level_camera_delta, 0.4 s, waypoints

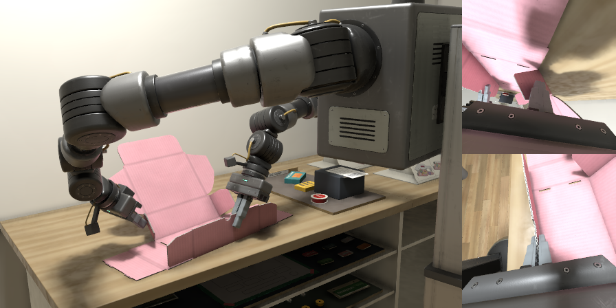R 0 441 1139, -39 84 -38, -71 0 71, 3. L -237 430 1124, 44 71 55, -77 -2 64, 0. Base. Camera 492, -1 23 97, 100 3 0

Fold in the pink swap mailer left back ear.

R500504500500499500497 L546511540492507530501 B500500500
